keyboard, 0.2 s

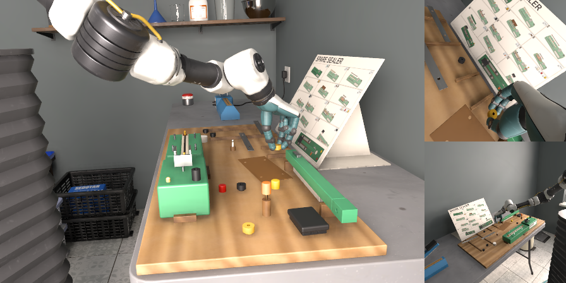R 153 249 842, 0 100 0, 86 0 51, 11, tips 15 33 124, 23 60 126, 6 59 125, -10 42 57, -22 41 52. Base. Camera 315, -1 27 96, 100 5 0

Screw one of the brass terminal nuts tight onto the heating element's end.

> a45 r10 w21 q11 x11 index 0 -1 0 little -1 2 -2
